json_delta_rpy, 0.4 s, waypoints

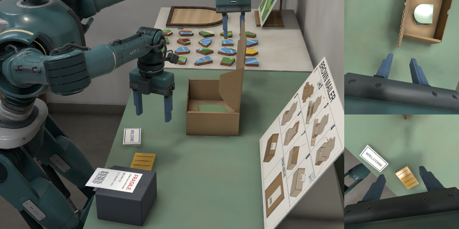R 384 -188 117, 2 0 -100, 92 -39 2, 78. L 596 223 194, 6 -35 -94, -100 -2 -5, 40. Base. Camera 564 -1488 814, -9 88 -47, 100 9 -1

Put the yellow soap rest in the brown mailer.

{"right": {"position": {"x": -22.3, "y": -57.7, "z": -40.6}, "rotation": {"roll": -0.7, "pitch": 0.5, "yaw": 21.2}}, "left": {"position": {"x": 0.0, "y": 0.0, "z": 0.3}, "rotation": {"roll": 0.1, "pitch": 0.0, "yaw": 0.0}}}
